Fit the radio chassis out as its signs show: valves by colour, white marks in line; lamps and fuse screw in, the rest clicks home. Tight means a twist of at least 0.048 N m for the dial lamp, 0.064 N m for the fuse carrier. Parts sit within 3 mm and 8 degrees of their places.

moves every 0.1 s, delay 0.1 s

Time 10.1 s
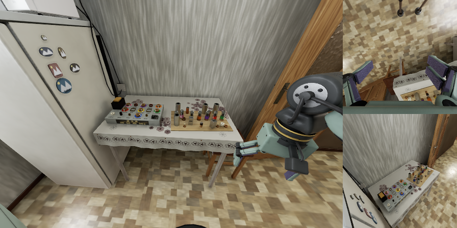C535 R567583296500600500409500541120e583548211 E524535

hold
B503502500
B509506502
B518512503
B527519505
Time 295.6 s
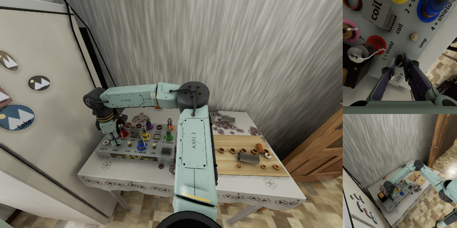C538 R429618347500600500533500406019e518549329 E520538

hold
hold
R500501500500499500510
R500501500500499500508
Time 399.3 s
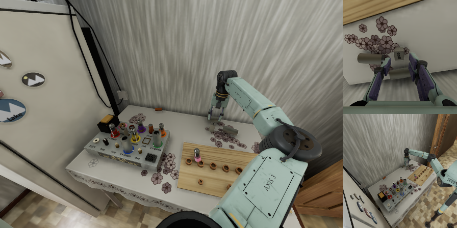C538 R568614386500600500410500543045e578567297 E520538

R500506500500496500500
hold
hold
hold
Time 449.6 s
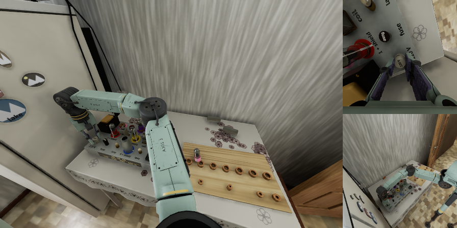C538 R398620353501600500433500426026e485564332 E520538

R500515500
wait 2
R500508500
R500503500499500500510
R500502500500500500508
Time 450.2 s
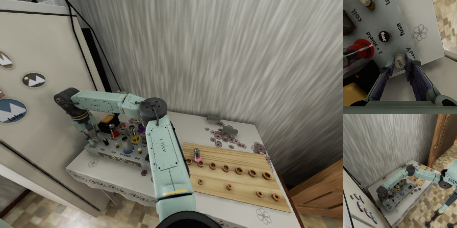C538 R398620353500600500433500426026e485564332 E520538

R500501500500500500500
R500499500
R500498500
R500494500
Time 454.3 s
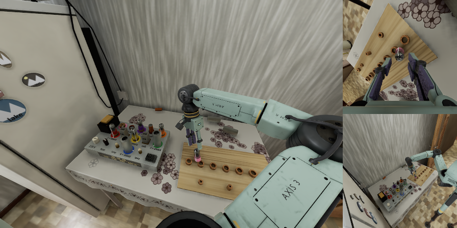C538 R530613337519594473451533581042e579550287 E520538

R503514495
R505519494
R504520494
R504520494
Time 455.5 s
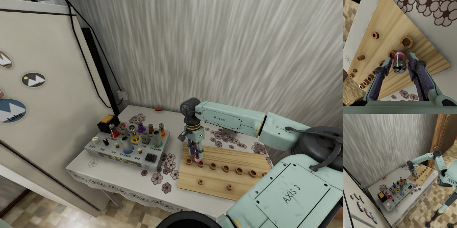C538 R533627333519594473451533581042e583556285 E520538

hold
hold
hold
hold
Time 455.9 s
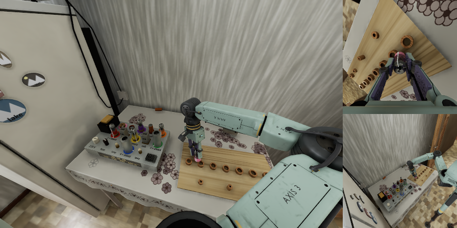C538 R533627333519594473451533581028e583556285 E520538

hold
hold
hold
R499501500499500500500
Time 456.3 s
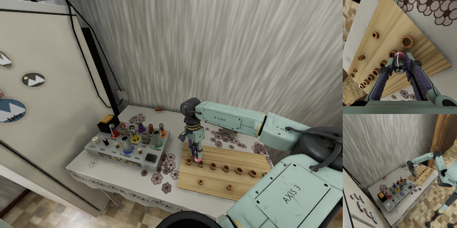C538 R533627333519594473451533581027e583556285 E520538

R499502501498500499500
R499503501498500499500
R499503502497500498500
R498504502495500497500
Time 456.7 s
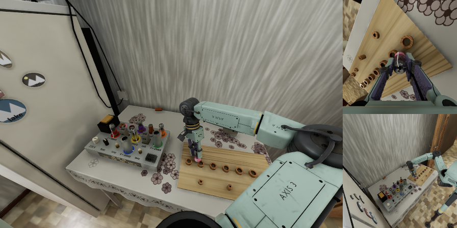C538 R533627333520593470451536579027e582556287 E520538

R498504503495500497500
R498504503494500497500
R497504504494500496500
R497504504493500496500
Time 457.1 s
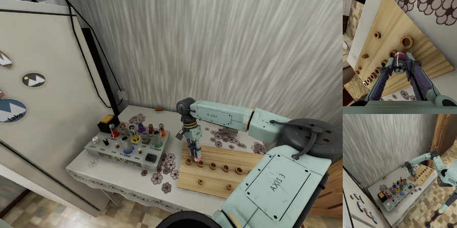C538 R532628334524590463453544577027e579556292 E520538

R498504503493500496500
R498504502493500496500
R498504502493500496500
R499504502
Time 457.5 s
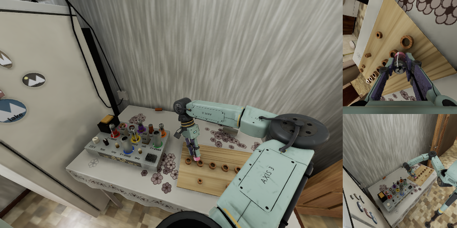C538 R531628335528586457455551574027e575557297 E520538

hold
hold
R499504501497499498500e493497507
R499504502496499498500e490492508
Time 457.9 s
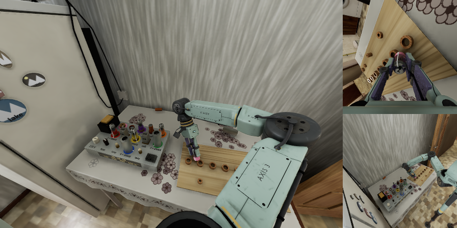C538 R531628336529584455456554572027e574557299 E520538

R499505502495500497500e488494511
R499506503494500497500e486497514
R498506503493500496500e486500515
R498506503493500496500
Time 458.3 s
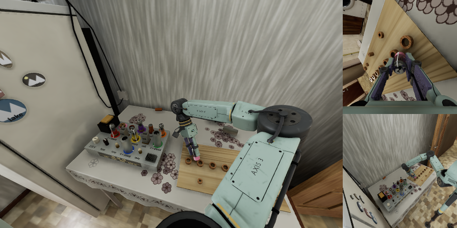C538 R531629336532581451458558569027e570553302 E520538

R498506503492500496500
R499506502492500496500
R499505502493500497500
R500501501500500501500
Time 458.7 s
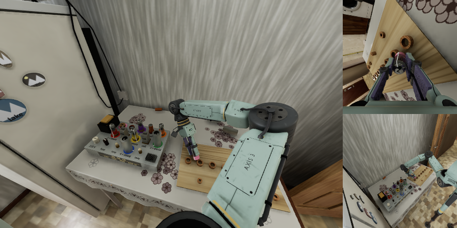C538 R530629337535577447461564566027e567554306 E520538

hold
hold
hold
hold
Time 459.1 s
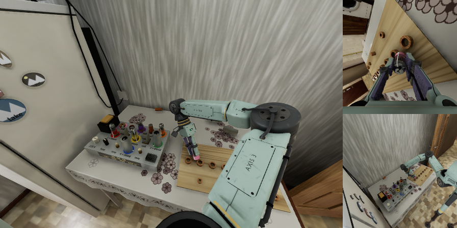C538 R530629337534578448460562567027e567553305 E520538

R500503501498500499500
R499504501497500498500
R499505501496499497500e491503510
R499506502495500497500e487500512
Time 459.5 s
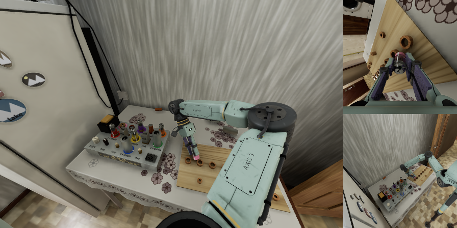C538 R530629337536576446461564566027e566554307 E520538

R499507502494500497500e486499512
R499507502493500497500e485500513
R499508502493500497500
R499508503493500497500
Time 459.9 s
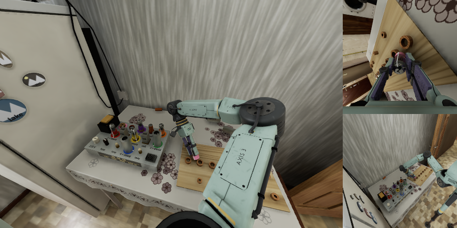C538 R530629338538573443463568563027e562552310 E520538

hold
R499508502495500498500
hold
hold
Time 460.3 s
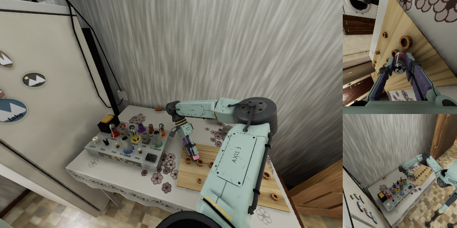C538 R529630338540569440465572560027e560553313 E520538

R499507502497500500500
R499508502497499500500
R499508502496499499500
R499508502496500499500
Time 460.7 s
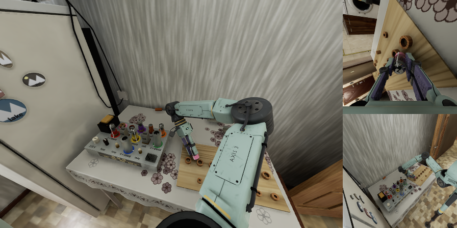C538 R529630339542566438467575558027e559554314 E520538

hold
hold
R499507502497500500500e495504505
R499508502496500499500e491500506
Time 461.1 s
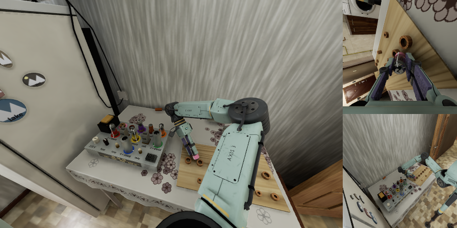C538 R529630339542564436468577556027e557555315 E520538

R499508502496500499500e488500508
R499508503495499498500e488503509
R499508503495499498500e489505509
R499508503495500498500
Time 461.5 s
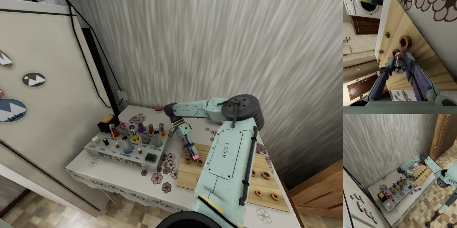C538 R529631339544560433470580552027e553554317 E520538

R499508503494500498500
R499508502495500498500e488505509
R499507501498500499500e489497505
R499507501499500500500e491497504
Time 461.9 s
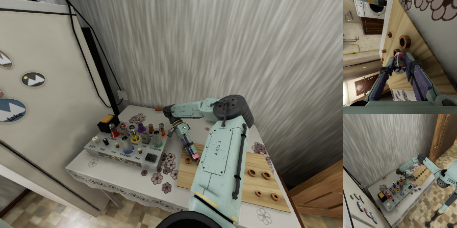C538 R529631340546552428474585545027e549556321 E520538

R500507501500500500500
R500506500
hold
hold
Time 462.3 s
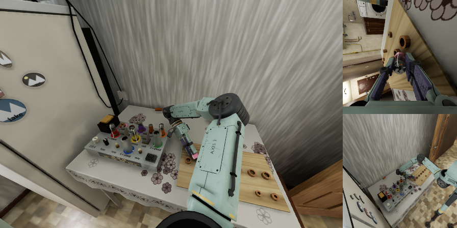C538 R528632340547550427475587543027e545556322 E520538

R500504500
R499501501
R499499502e497493499
R498497503e495491499
R498496503
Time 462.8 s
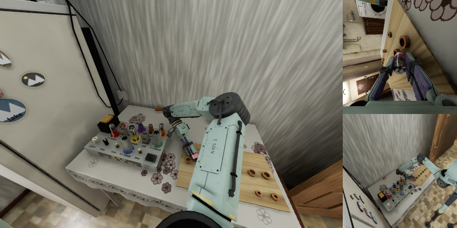C538 R528631340547551428475586544027e545554322 E520538

R498496502
hold
hold
hold
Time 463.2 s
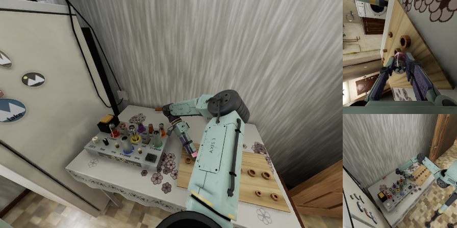C538 R527630341547552428474586545027e544552322 E520538

R501498500501500501500
R501495499503500502500
R501491498506500504500
R501487497509500506500
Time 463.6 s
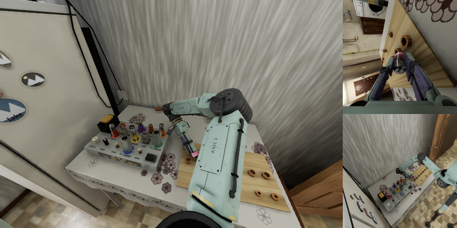C538 R528628341546555430472584547027e545551321 E520538

R502484496512500508500e521476476
R502484496514500510500e528481471
R500487495514500510500e531489470
R498491494514501509500e531495471
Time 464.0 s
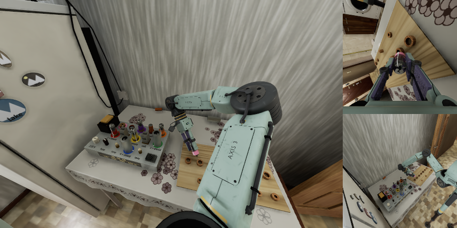C538 R528622339538573442462569562027e554542311 E520538

R495493493514501509500e531500472
R493494492514500510500e531505472
R491496491514500510500e530509472
R491498491514500510500e530513472
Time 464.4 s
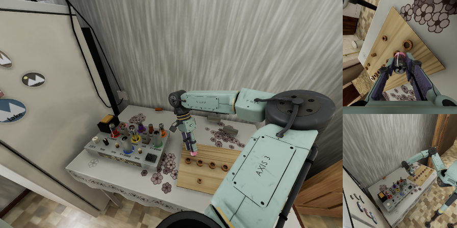C538 R526619336526588460454548575027e567541298 E520538

R491500491514500510500e529519473
R492501491514501510500e528523472
R495502492513501510500e525519470
R497503493513500509500
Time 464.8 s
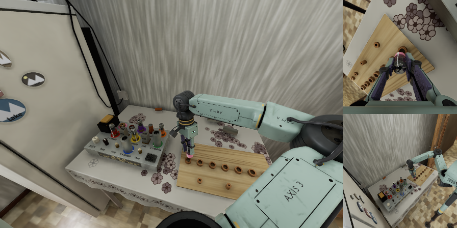C538 R522618332513597481449523583027e579548285 E520538

R499503494511500508500
R501503495509500506500
R502503497506500504500
R501502498504500503500
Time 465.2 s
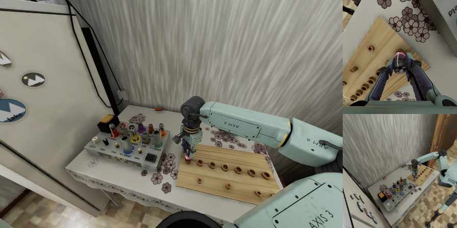C538 R522620330503600495448506585027e587553273 E520538

hold
hold
R500500500500500500500
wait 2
R501501499
